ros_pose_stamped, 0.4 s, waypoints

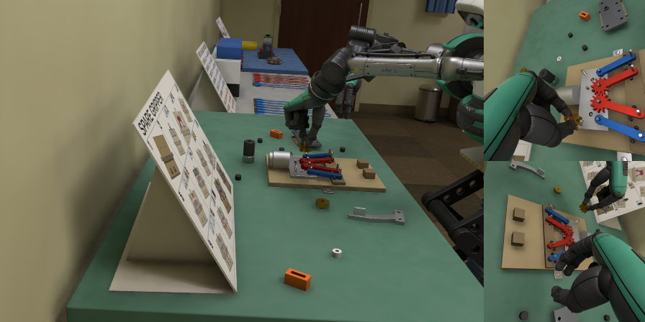R 451 -50 131, 0 -1 -100, 49 87 -1, 22, tips 15 29 124, 24 65 125, 6 65 125, -10 41 66, -22 39 60. L 584 159 108, -1 -1 -100, -49 87 -1, 0, tips 15 -37 124, 16 -55 125, 7 -45 63, -10 -43 56, -22 -42 51. Base. Camera 747 1239 446, -1 -94 -35, -100 -1 5
right_pose: {position: {x: 0.4513, y: -0.0496, z: 0.1311}, orientation: {x: 0.254, y: 0.967, z: -0.007, w: 0.002}}
right_gripper: {position: 0.0216}
right_thumb: {thumb_x: 0.0146, thumb_y: 0.0285, thumb_z: 0.1244}
right_index: {index_x: 0.0238, index_y: 0.0648, index_z: 0.1252}
right_middle: {middle_x: 0.0064, middle_y: 0.0655, middle_z: 0.1255}
right_ring: {ring_x: -0.0103, ring_y: 0.0405, ring_z: 0.0662}
right_little: {little_x: -0.0217, little_y: 0.0386, little_z: 0.0598}
left_pose: {position: {x: 0.5837, y: 0.1585, z: 0.1082}, orientation: {x: 0.253, y: -0.967, z: 0.005, w: 0.009}}
left_gripper: {position: 0.0000}
left_thumb: {thumb_x: 0.0151, thumb_y: -0.0367, thumb_z: 0.1238}
left_index: {index_x: 0.0161, index_y: -0.0551, index_z: 0.1253}
left_middle: {middle_x: 0.0066, middle_y: -0.0447, middle_z: 0.0627}
left_ring: {ring_x: -0.0097, ring_y: -0.0428, ring_z: 0.0557}
left_little: {little_x: -0.0221, little_y: -0.0422, little_z: 0.0507}
base: {forward: 0.0000, left: 0.0000, turn_left: 0.000}

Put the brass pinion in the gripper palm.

right_pose: {position: {x: 0.4512, y: -0.0498, z: 0.1314}, orientation: {x: 0.254, y: 0.967, z: -0.007, w: 0.002}}
right_gripper: {position: 0.0218}
right_thumb: {thumb_x: 0.0145, thumb_y: 0.0282, thumb_z: 0.1244}
right_middle: {middle_x: 0.0064, middle_y: 0.0656, middle_z: 0.1250}
right_ring: {ring_x: -0.0104, ring_y: 0.0406, ring_z: 0.0663}
right_little: {little_x: -0.0214, little_y: 0.0386, little_z: 0.0598}
left_pose: {position: {x: 0.5924, y: 0.0776, z: 0.0767}, orientation: {x: 0.268, y: -0.963, z: 0.013, w: 0.008}}
left_gripper: {position: 0.0003}
left_thumb: {thumb_x: 0.0160, thumb_y: -0.0491, thumb_z: 0.1194}
left_index: {index_x: 0.0182, index_y: -0.0430, index_z: 0.1205}
left_middle: {middle_x: 0.0065, middle_y: -0.0447, middle_z: 0.0627}
left_ring: {ring_x: -0.0099, ring_y: -0.0422, ring_z: 0.0558}
left_little: {little_x: -0.0218, little_y: -0.0423, little_z: 0.0506}
base: {forward: -0.0002, left: -0.0001, turn_left: 0.000}
